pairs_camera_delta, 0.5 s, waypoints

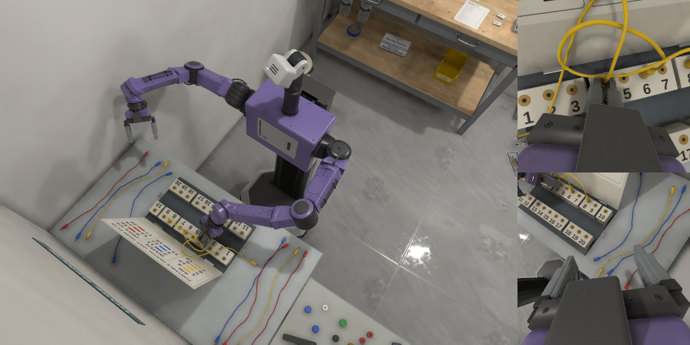R -492 -147 1582, 10 93 36, -99 14 -10, 94. L -246 288 1602, -50 65 57, -56 -75 36, 12. Base. Camera 2477, 1 -44 -90

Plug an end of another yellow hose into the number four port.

R: position x=-3 y=+3 z=+0 rotation rx=+0.2 ry=+0.1 rz=-0.1 | L: position x=-1 y=+0 z=-2 grip=-11 | base forward=+0 left=+0 turn_left=+0.0
